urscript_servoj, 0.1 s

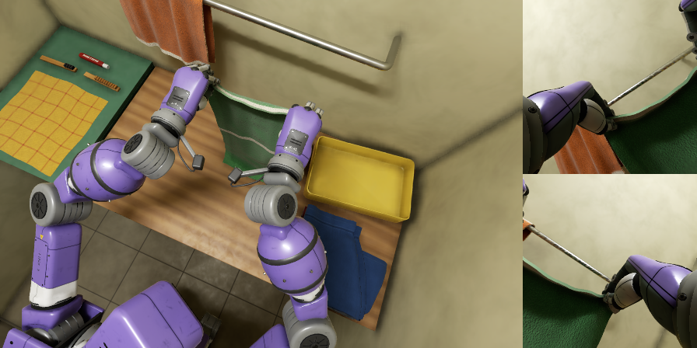R joints 150 29 -68 73 40 -63 46, 730 -135 478, 76 0 -64, 64 1 76, 0, tips 15 41 124, 22 49 125, 4 48 126, -12 47 122. L joints 150 21 -70 73 34 -68 53, 727 71 467, 77 1 -64, -64 0 -77, 0, tips 15 -38 125, 22 -50 126, 5 -51 126, -12 -47 122. Torso joints 256. Base. Camera 399 -158 987, 32 9 -94, 40 -92 5
servoj([2.6193, 0.4976, -1.1903, 1.2799, 0.7015, -1.1007, 0.7980]) # right
rq_move(255) # right
set_thumb([0.015, 0.041, 0.124]) # right
set_index([0.022, 0.049, 0.125]) # right
set_middle([0.004, 0.048, 0.126]) # right
set_ring([-0.012, 0.047, 0.122]) # right
servoj([2.6116, 0.3651, -1.2153, 1.2782, 0.5914, -1.1784, 0.9263]) # left
rq_move(255) # left
set_thumb([0.015, -0.038, 0.125]) # left
set_index([0.022, -0.050, 0.126]) # left
set_middle([0.005, -0.051, 0.126]) # left
set_ring([-0.012, -0.047, 0.122]) # left
set_torso([0.256])
set_base([0.000, 0.000, 0.0000])

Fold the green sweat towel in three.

servoj([2.5955, 0.5020, -1.2234, 1.2776, 0.6811, -1.0588, 0.8304]) # right
set_thumb([0.021, 0.077, 0.103]) # right
set_index([0.018, 0.026, 0.113]) # right
set_middle([0.005, 0.036, 0.119]) # right
servoj([2.5765, 0.3644, -1.2259, 1.2696, 0.5615, -1.1465, 0.9440]) # left
rq_move(254) # left
set_thumb([0.021, -0.080, 0.103]) # left
set_index([0.018, -0.025, 0.113]) # left
set_middle([0.005, -0.037, 0.119]) # left
